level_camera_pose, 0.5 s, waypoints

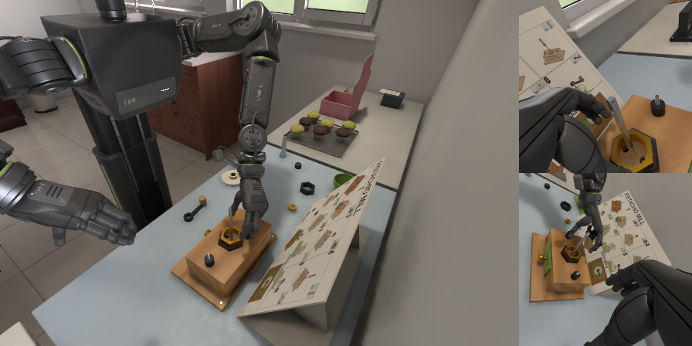R -242 319 240, 0 100 1, 97 0 25, 81, tips 13 -10 103, 18 89 104, 3 90 105, -11 90 102, -24 88 86. L -31 457 386, -32 93 -16, -44 0 90, 63, tips 13 -1 104, 20 -77 106, 5 -78 105, -9 -34 55, -19 -34 49. Base. Camera 591, 2 62 79, 100 -4 0
R440580310500600501597500525081t500500500i500500500m500500500r500500500l500500500 L492614346468593484456500590063t500500500i500500500m500500500r500500500l500500500 B500500500

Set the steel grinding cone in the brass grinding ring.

L498610349468593484456500590063t500501500i500499500r500500499
